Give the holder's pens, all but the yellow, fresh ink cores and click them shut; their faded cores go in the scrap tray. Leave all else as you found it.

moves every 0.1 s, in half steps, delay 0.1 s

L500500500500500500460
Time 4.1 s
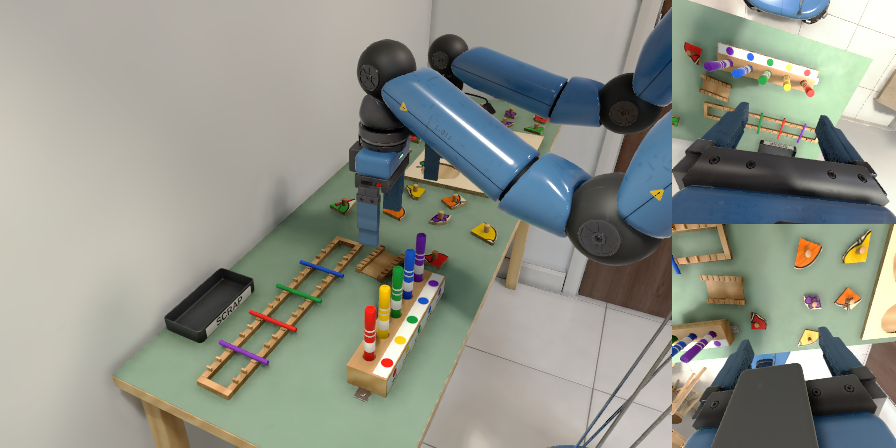C533 R554633503500600500538500592094e621583461 L520614419500600500462500408094e578580369

L503502499499510504460
R500498500500500500460 L506506500496524511460
R496494486499494502460 L511512500493540521460
R492490468497486503460 L515516499489554526460
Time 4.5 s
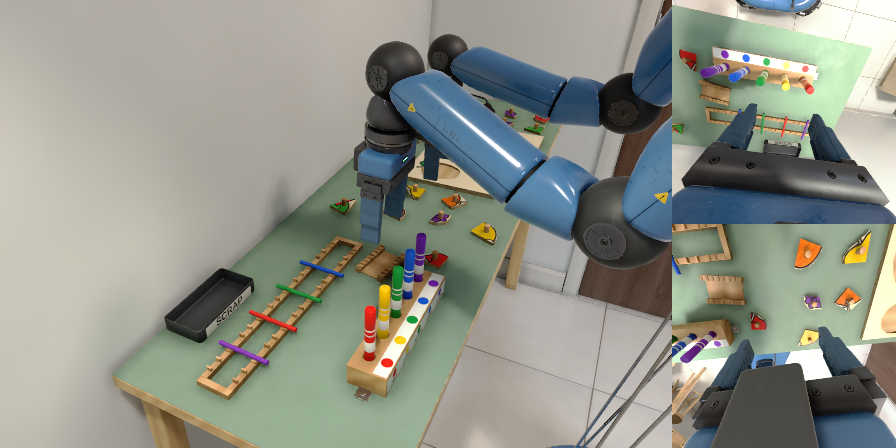C533 R554633503500600500538500593094e621583461 L520615419494600498451496413065e580580369

R485484446494476504500 L520518498485566531474
R477476426491466507500 L520518498481574531500
R472470410490458511460 L520518496476576532500
R467468400491454514465 L520516496474576533500
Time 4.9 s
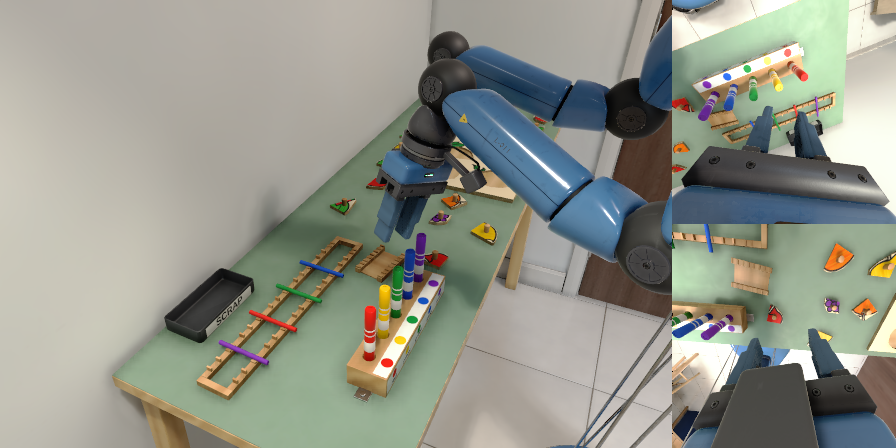C533 R550629490496600495517506598060e622584457 L524619418470595495418471450032e590585364

R467466393490450516500 L520514498470576532500
R468464391490448518500 L522512499466574531500
R468462391491448520500 L522512499464572530500
R470462392492448523500 L522512499462572529500
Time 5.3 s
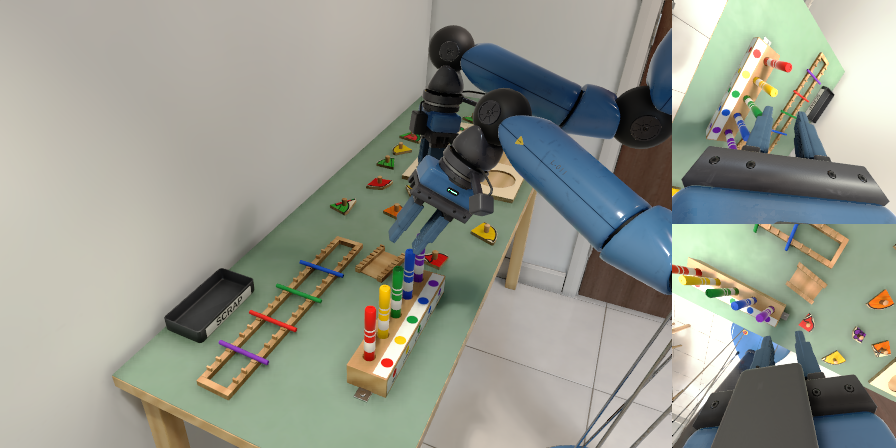C533 R543622466487598485478512597032e623585452 L529622418446584498416446510032e601588354

R470462392493448525500 L523510500460572530500
R470460392493450525500 L523508502458570530500
R473460395493454525500 L523508502455568531500
R476462405493458525500 L525508500455566531500
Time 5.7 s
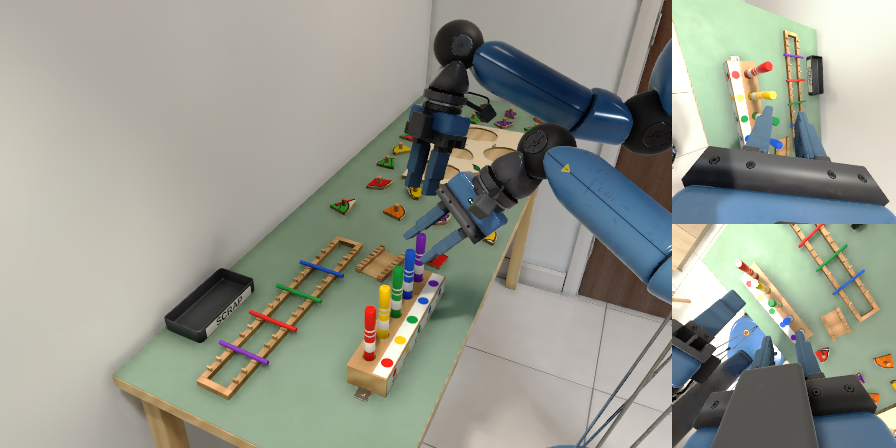C533 R537613443478594474441509581032e624585447 L534624418429570508451443566032e609589343

R481468421495466521500 L527508501453564532500
R485474440496474518500 L527506501452564534500
R490484461498484512500 L525508500454560535500
R494492481498492506500 L525506502457556534500
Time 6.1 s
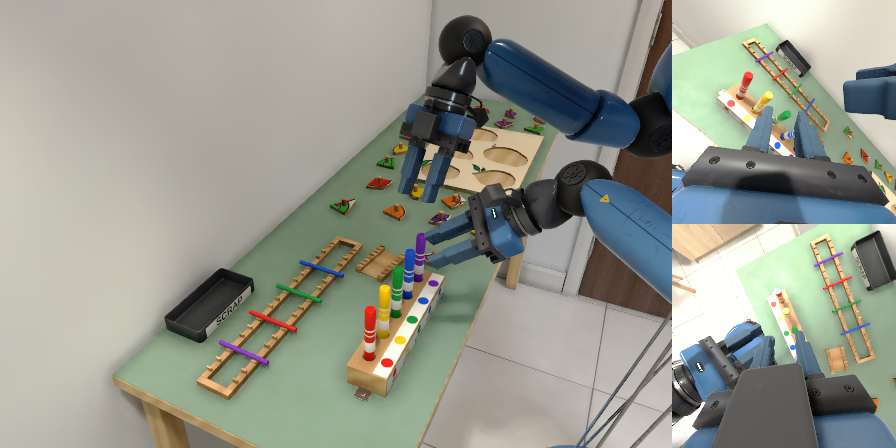C533 R533607427471589465423501564032e623585444 L540626418420556522503467595032e613589332

R498496493 L523506502463546527500
L516504501471534522500
L512502502480522514500
L506500500491512507500
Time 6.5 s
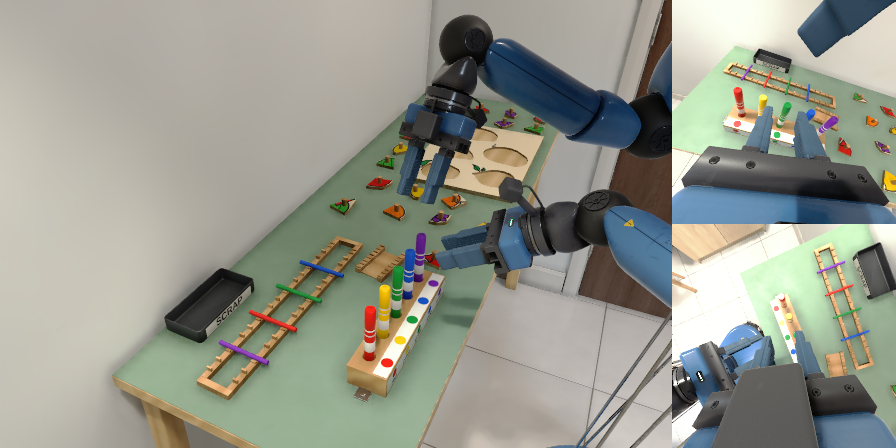C533 R533606425471589464422500562032e623585443 L544627419419548534537497593032e615587324

L502500501497504503500
hold
hold
hold
B500502496
